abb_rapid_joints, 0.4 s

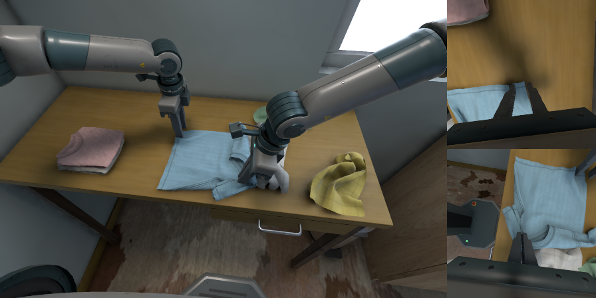R joints 104 21 -123 126 -101 46 16, 441 -7 872, 0 26 -97, 100 0 0, 4. L joints 92 39 -107 102 -92 75 -27, 605 212 863, -1 1 -100, 100 0 -1, 33. Torso joints 697. Base. Head 7 53. Camera 130 10 1413, 60 7 -80, 12 -99 0
T_ROB_R: MoveAbsJ [104.0,20.8,-122.6,126.5,-100.7,45.6,16.2], vmax, fine, tool0;
T_ROB_R: g_MoveTo 3.9;
T_ROB_L: MoveAbsJ [92.1,38.8,-106.8,101.6,-91.7,74.9,-27.5], vmax, fine, tool0;
T_ROB_L: g_MoveTo 32.9;
Set_torso [696.5];
Set_base [0.0,0.0,0.0];
Set_head [7.0,52.7];

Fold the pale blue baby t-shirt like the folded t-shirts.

T_ROB_R: g_MoveTo 5.2;
T_ROB_L: MoveAbsJ [92.3,38.7,-106.6,101.3,-91.3,75.2,-27.8], vmax, fine, tool0;
Set_base [-0.1,-0.2,0.0];
Set_head [6.9,52.6];
